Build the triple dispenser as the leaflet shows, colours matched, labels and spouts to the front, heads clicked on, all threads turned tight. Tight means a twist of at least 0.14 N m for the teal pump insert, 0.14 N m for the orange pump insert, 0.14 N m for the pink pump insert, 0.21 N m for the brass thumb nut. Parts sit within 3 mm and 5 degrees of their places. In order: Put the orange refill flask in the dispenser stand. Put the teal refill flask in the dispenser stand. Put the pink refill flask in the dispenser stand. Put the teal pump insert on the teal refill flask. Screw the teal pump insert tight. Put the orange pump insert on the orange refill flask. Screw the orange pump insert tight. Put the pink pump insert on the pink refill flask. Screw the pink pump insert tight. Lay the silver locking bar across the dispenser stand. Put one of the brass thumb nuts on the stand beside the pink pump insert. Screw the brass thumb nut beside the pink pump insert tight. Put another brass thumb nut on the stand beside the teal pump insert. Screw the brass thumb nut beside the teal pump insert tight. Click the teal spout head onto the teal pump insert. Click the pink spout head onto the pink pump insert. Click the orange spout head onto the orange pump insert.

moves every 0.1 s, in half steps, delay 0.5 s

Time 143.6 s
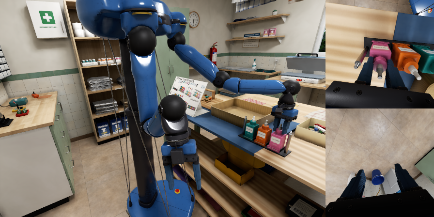C521 R510595336511595470596482481069e480584416 L646611430501600500474500596031e580548477

L498502501500606500500
L498502501501606502500
L498502501501606502500
L500502500500606500500
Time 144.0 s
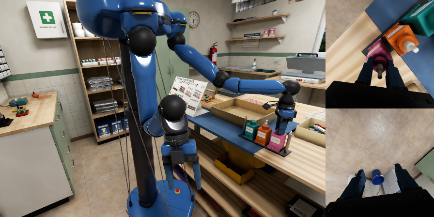C521 R510595336511595470596482481069e480584416 L646611430501600500551500586031e580548477

L500502500500606500500
L500502500500606500500
L500502500500604500500
L500502500500604500500
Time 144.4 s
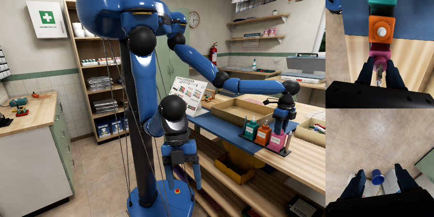C521 R510595336511595470596482480069e480584416 L645611430500600500598500522031e580548477

L500502500500606500500
L501502502500606500500
L501502502500606500500
L500502500500606500500
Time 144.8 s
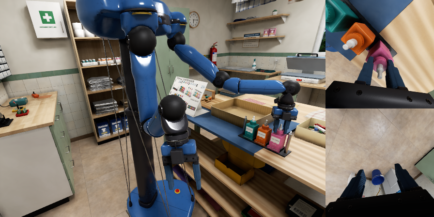C521 R510595336511595470596482480069e480584416 L645611430500600500583499444031e580548477

L500502500500598500510
L500502500500562500500
hold
hold
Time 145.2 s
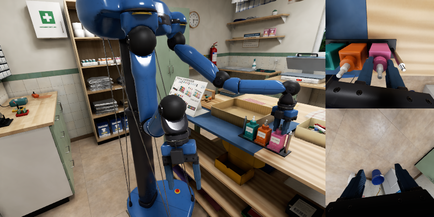C521 R510595336511595470596482480069e480584416 L645611430500600499517499401031e580548477

L500500500499492498500
L500498500500456500500
L500498500500418500500
L500496500500400500500
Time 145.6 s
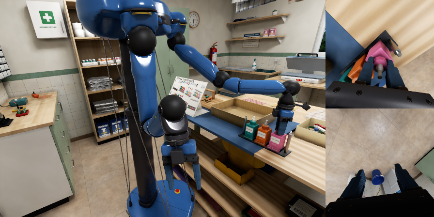C521 R510595336511595470596482480069e480584416 L645611430500600499460499408037e580548477

L498498501500398500500
L500498500500398500500
L500500500500398500500
L500498500500398500500
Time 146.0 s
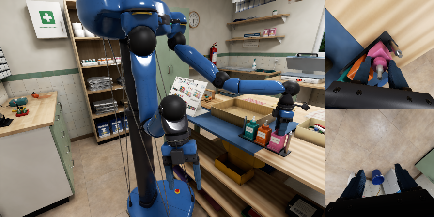C521 R511595336511595470596482480069e480584416 L646612430500600499483499402041e580548477

L500498500501398502500
L500500500499398502500
L500500500500398500500
L501500502500398500500
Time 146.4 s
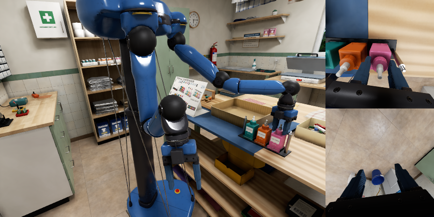C521 R511595336511595470596482480069e480584416 L645611430500600500557499418041e580548477

L500498500500398500500
L498500501500398500500
L498500501500398500500
L500500500500398500500
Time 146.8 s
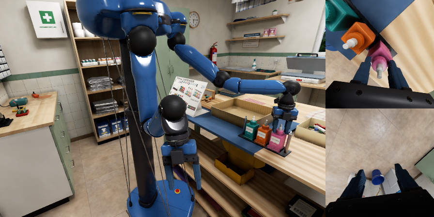C521 R510595336511595470596482480069e480584416 L646611430500600499598500482041e580548477

L500498500500398500500
L500498500498398501500
L500500500498398501500
L500500500500396500500
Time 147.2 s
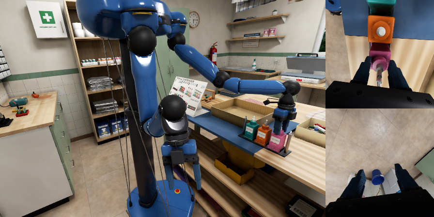C521 R511595336511595470596482480069e480584416 L645611430500600500582500557041e580548477

L498500501500398500500
L498500501500398500500
L500500500499398502500
L500498500498398501500
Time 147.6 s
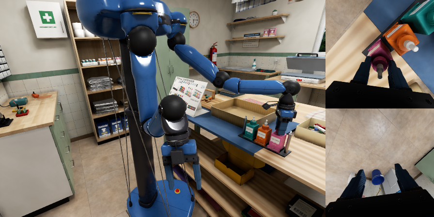C521 R511595336511595470596482480069e480584416 L646611430500600499518500598041e580548477

L501498502500404500500
L500500500500442500500
L500500500500480500500
hold
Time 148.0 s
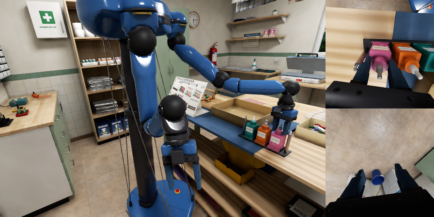C521 R510595336511595470596482480069e480584416 L645611430500600500443500582041e580548477

L500498500500500500486
L500498500
hold
hold
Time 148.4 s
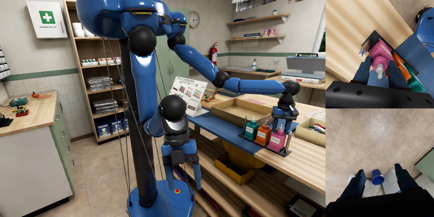C521 R511595336511595470596482480069e480584416 L646611430500600500408500540041e580548477

hold
hold
L500500500500500500495
hold
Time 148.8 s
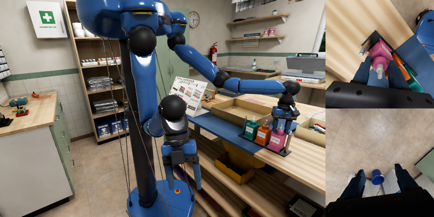C521 R510595336511595470596482480069e480584416 L646611430500600500408500539031e580548477

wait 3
L499502498
hold
hold
L500504500500544500500
L500504500500588500500
L500506500500602500500
L500506500500604500500
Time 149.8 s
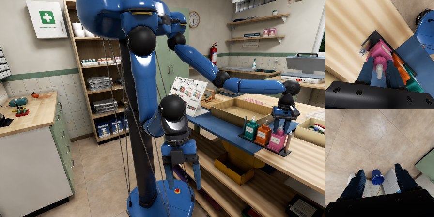C521 R510595336511595470596482481069e480584416 L646611430500600500408500539031e580548477

L500506500500604500500
L502506499500604500500
L502506499500604500500
L502506499500604500500
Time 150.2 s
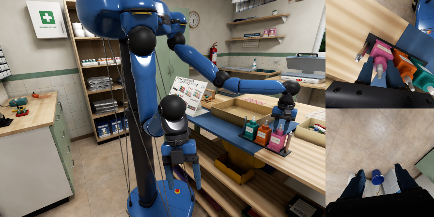C521 R510595336511595470596482481069e480584416 L645611430500600500440500580031e580548477

L502506499499604498500
L500504500499604498500
L499504498499604498500
L501506498500604500500
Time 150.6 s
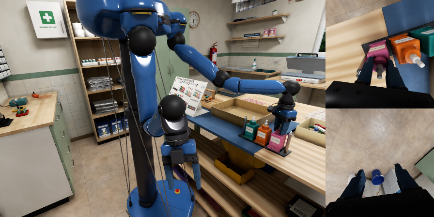C521 R510595336512595470596482481069e480584416 L645611430500600500514500599031e581547477

L502506499500604500500
L500506500499604498500
L500506500499604498500
L501506498499604498500
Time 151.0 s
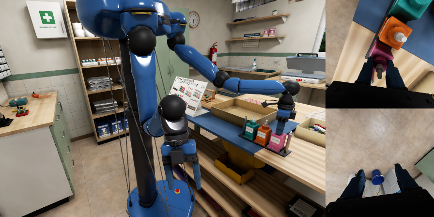C521 R510595336511595470596482480069e480584416 L645611430500600499580500561031e580548477

L501506498499604498500
L502506499499604498500
L502504499499606498500
L501506498499604498500
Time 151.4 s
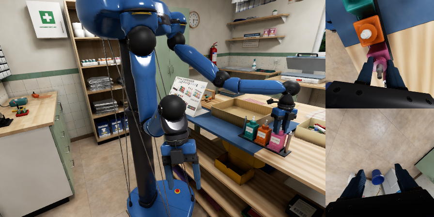C521 R510595336512595470596482480069e480584416 L645612430500600499599500487031e581548477

L501506498499604498500
L501504498499604498500
L501506498498604499500
L499506498498598499510
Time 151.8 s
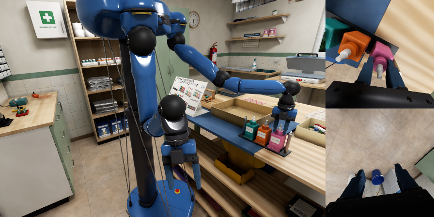C521 R510595336511595470596482480069e480584416 L645612430500600500560500420031e581547477

L499504498500560500509
L501504498500522500500
L502504499
L501500502498494499500
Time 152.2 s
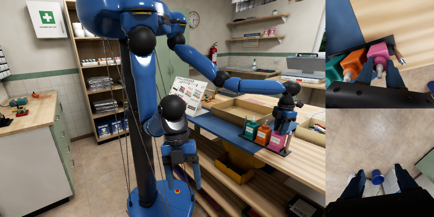C521 R510595336511595470596482481069e480584416 L646612430500600500486500401031e581547476

L498498501498456501500
L498496501500418500500
L500496500500400500500
L500498500500398500500
